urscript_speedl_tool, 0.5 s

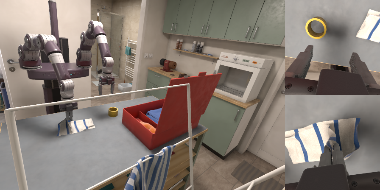R -387 542 777, 1 100 0, -84 1 -55, 7. L -210 422 984, -1 100 0, -78 0 -62, 80. Base. Camera 1462, 5 38 92, 99 -13 0

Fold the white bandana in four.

speedl(in_tool([0.002, -0.064, -0.015, -0.03, 0.00, 0.17]), a=5) # right
rq_move(237) # right
speedl(in_tool([0.000, 0.000, 0.000, 0.00, 0.00, 0.00]), a=5) # left
rq_move(37) # left
set_base([0.000, 0.000, 0.000])
